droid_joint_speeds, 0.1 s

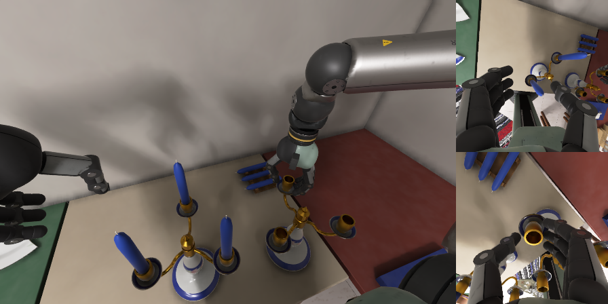R joints 146 56 -135 130 -75 25 -71, 408 -298 210, 0 1 -100, -68 -73 -1, 38, tips 0 -29 145, 23 27 147, 0 27 147, -23 27 147. L joints 156 43 -95 136 -73 43 -70, 351 120 402, 32 -13 -94, 9 -98 17, 64, tips 0 42 145, 23 -40 147, 0 -40 147, -23 -40 147. Torso joints 685. Base. Camera 132 -29 620, 71 -25 -66, -34 -94 0

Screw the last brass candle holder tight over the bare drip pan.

[0.26, -0.03, -0.28, 0.10, 0.17, -0.03, -2.10, 0.70, 0.000, 0.000, 0.000, 0.000, 0.000, 0.000, 0.000, 0.000, 0.000, 0.000, 0.000, 0.000, 0.01, 0.01, 0.00, 0.00, 0.00, 0.01, 0.00, 0.49, 0.000, 0.000, 0.000, 0.000, 0.000, 0.000, 0.000, 0.000, 0.000, 0.000, 0.000, 0.000, -0.001, 0.000, 0.000, 0.00]
